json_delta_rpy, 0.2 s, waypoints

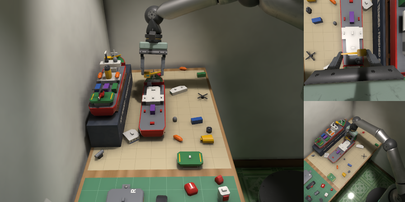R 718 -130 140, 7 39 -92, 99 5 9, 69. Camera 660 850 649, 6 -83 -55, -100 -3 -6

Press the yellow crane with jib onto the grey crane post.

{"arm": {"position": {"x": -2.3, "y": -32.9, "z": -9.5}, "rotation": {"roll": 5.9, "pitch": 4.6, "yaw": -1.8}, "grip": 0.59}}
